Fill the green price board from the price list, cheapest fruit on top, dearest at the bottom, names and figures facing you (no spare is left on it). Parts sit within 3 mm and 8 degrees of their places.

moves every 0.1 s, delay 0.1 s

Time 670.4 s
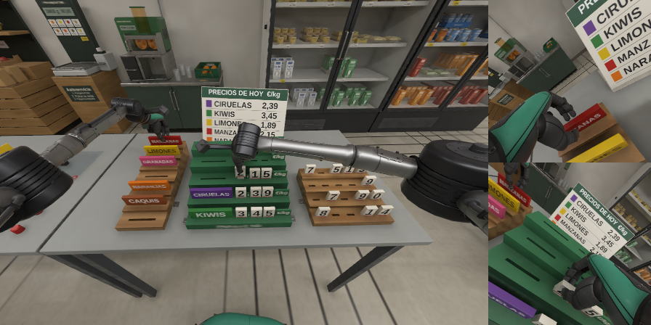C542 R495597352496600507496493600007t515535624i523557625m507557625r490543556l478542551e576545291 L411601406500600507503507400022t515472624i524434626m507435625r490460566l478461560e408550295 E506538

R500506500
R500506499
R500504499
hold
hold
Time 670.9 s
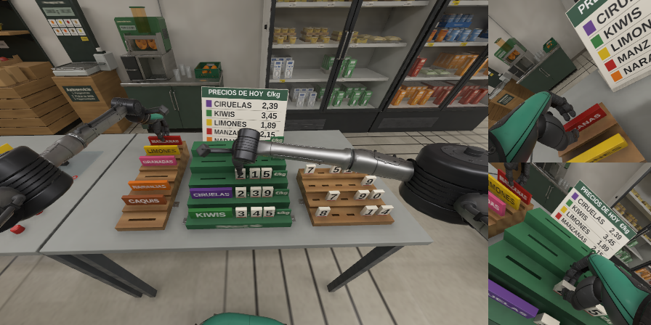C542 R495599352496600507496493600007t515535624i523557625m507557625r490543556l478542551e576546290 L411601406500600507503507400022t515472624i524434626m507435625r490460566l478461560e408550295 E506538

Rt500507498i500497499m499496498 L500501500t500495500i500506500m499505500
R499499500t500501500i500499500m500499500 L500503500
R499497500t500499500i500501500m500501500 L500503500t500495500i499507499m500505500
R500495500t500499500i500502500m500502500 Lt500496500i499507499m500505500
R500490500t500498500i500503500m500502500 Lt500496500i500506500m500505500
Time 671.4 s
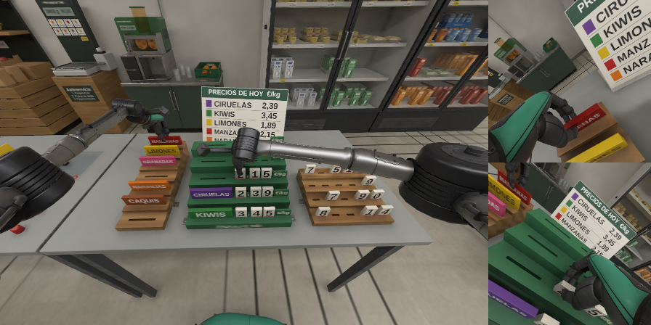C542 R494598352496600507496493600011t515533624i524559625m507559625r490543556l478542551e576546290 L411602406500600507503507400010t515467625i524442625m506441625r490460566l478461560e408551295 E506538

R502486500t500498500i500503500m500503500 L500500500t500501500i500499500m500505500
R510482499t500496500i500505500m500506500r500499504l501498502 Lt500495498i499502499m500501499
R521481498l500499502 Lt501487496i499504498m500503498r500500498l501499498
R534486496r500497504l500499504 Lt502481494i499508498m499506497r500500497
R545492495r500499505l500499503 Li498509497m499507496r500500497l501500497
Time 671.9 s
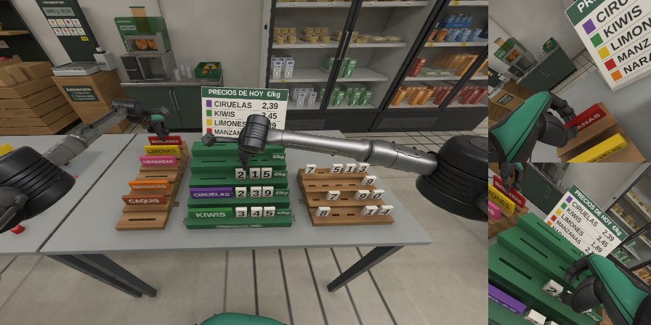C542 R503590351497600507496493600021t515529624i524565625m507565625r490541560l478541553e585542288 L411602407501600507503507400007t515465624i524442626m506442625r490460564l479460558e408551295 E506538

R552497494500501500500r500499505l501498504 L500498499m499509496r500500497l501500497
R554501493r500500504l501499503 L500495499i498510496r500500497
R553504493499501500500l501499503 L500488500m500508496r500500497l500500498
R553505494r500500501 L501482499r500500497l500500498
R553506494499501500500m499500500r500500501l500500502 L505475495
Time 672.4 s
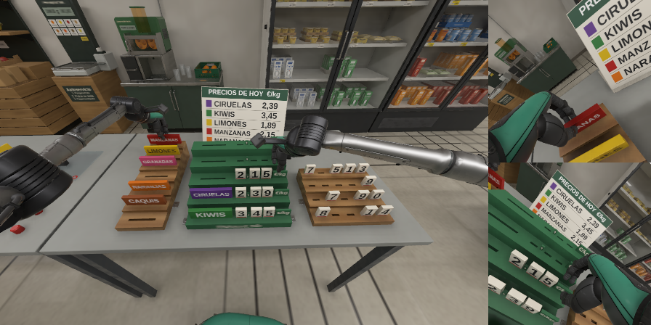C542 R532591348497600507498492600021t515529624i524565625m507565625r490540565l479539559e606541273 L411597406500600507503507400007t515465624i524443625m506443625r490460560l479461554e407549295 E506538

R553507493 L510470490t502483494i498509497r500499497l500499498
R553508493500501500500 L519470482
R552509493 L527472475
R552510494500501500500 L532476471r500499499l500499499
R552512494 L535480469e483494486
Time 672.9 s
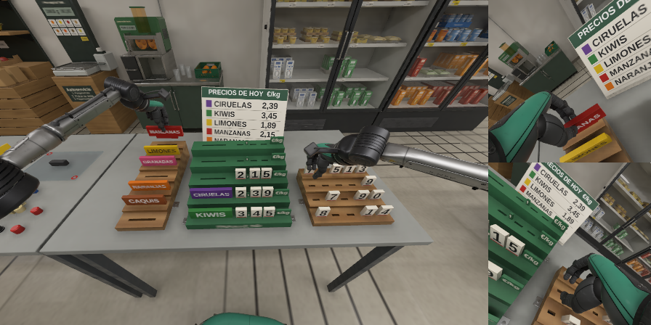C542 R563596344497600508499492600021t515529624i524565625m506565625r490540566l478539560e620541253 L424581394500600507503507400007t515465624i523443626m506443625r490459557l478459552e397547288 E506538

R552514494500501500500 L536485468e486494488
R551514493 L536487467r499499499
R550515494500501500500 L537490467
R546517494 L538492467
R540518495 L537496466
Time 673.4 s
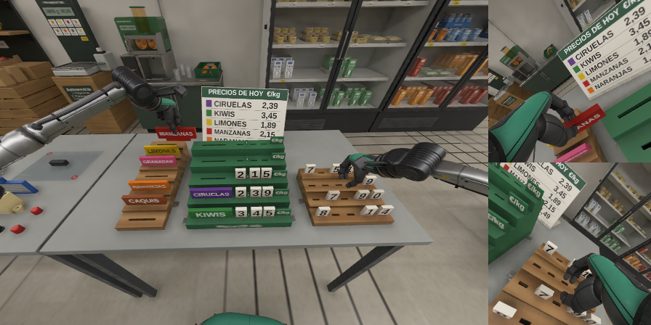C542 R588603341497600508501492600021t515529624i524565625m506565625r490540566l478539560e626540238 L442576378500600507503507400007t515465624i523443626m506443625r490458556l478459551e391545283 E506538

R534518496 L537499466
R526517497500501500500 L538503467
R518517497 L538507468e504502504
R511515498 L536514469
R505512498 L532518472
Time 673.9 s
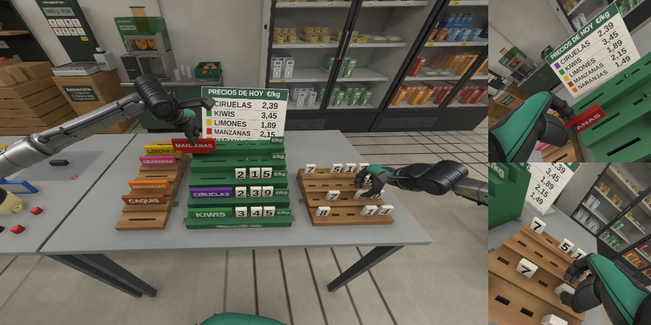C542 R600613340496600508501492600021t515529624i524565625m506565625r490540566l478539560e626541235 L462579360500600507503507400007t515465624i523443626m506443625r490458556l478459551e392547284 E506538

R502506499 L525523477
L518525483
L512525489
R499500500 L507523494
L503519497
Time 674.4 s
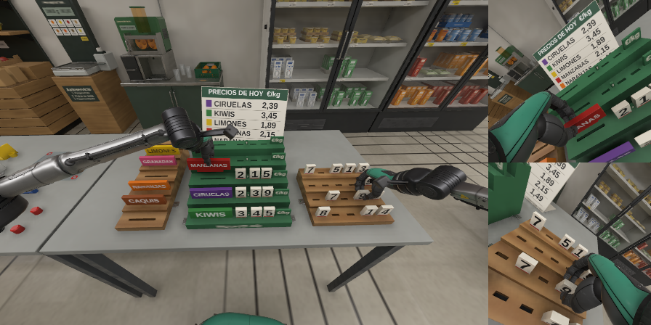C542 R601615339496600508501492600021t515529624i524565625m506565625r490540566l478539560e626542235 L471592352500600506503506400007t515465624i523443626m506443625r490458556l478459551e395553285 E506538

L501513499
R500499500 L501507499
hold
hold
hold
L498501502499500497500
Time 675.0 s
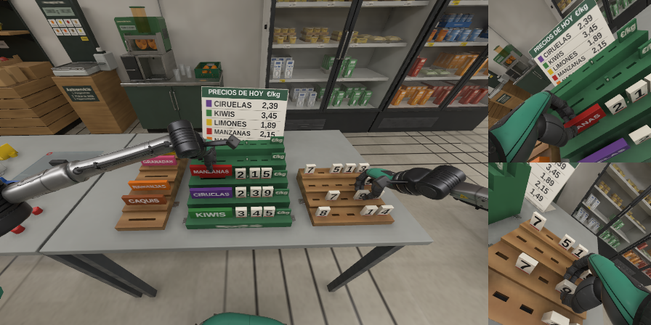C542 R601615340496600508501492600021t515529624i524565625m506565625r490540566l478539560e626542235 L472595351500600506503506400007t515465624i523443626m506443625r490458556l478459551e395554284 E506538

L497502503498501494500
L497502502499501495500
L498501501499500497500
L499502501499500498500
L500504500500500498500
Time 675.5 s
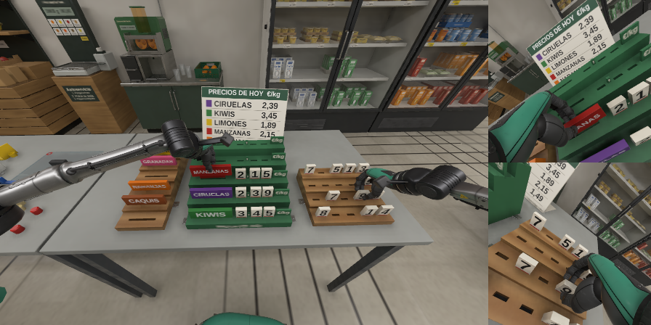C542 R601615340497600508501492600021t515529624i524565625m506565625r490540566l478539560e626542235 L471596352507600504502504400007t515465624i523443626m506443625r490458556l478459551e393554282 E506538

L498504500
L497503500
L498504500500500502500
L500506500500500504500e504499505
L501508500500500504500t500484494i499510496m499507497r500499500
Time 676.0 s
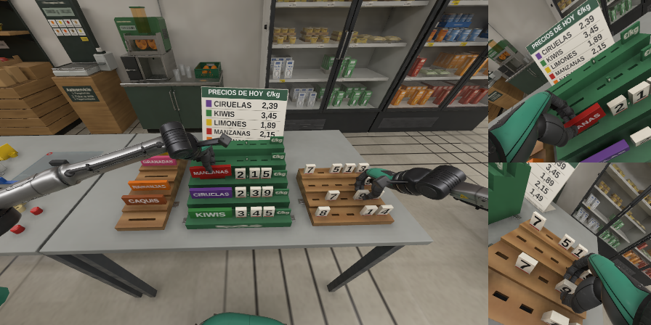C542 R601615340496600508501492600021t515529624i524565625m506565625r490540566l478539560e626542235 L471598353507600505502504400007t516465624i523443626m506443625r490458556l478459551e393554283 E506538

L502507501500500503500
L502505500
L501505500
hold
hold
